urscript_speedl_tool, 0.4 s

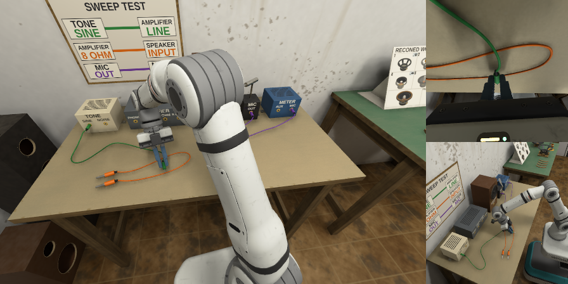R -178 481 404, 19 86 -47, 93 -1 36, 11. Base. Camera 1331, 0 68 73, 100 0 0

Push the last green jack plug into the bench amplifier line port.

speedl(in_tool([0.005, -0.022, -0.090, 0.55, -0.01, 1.08]), a=5)
rq_move(255)
set_base([0.000, 0.000, 0.000])
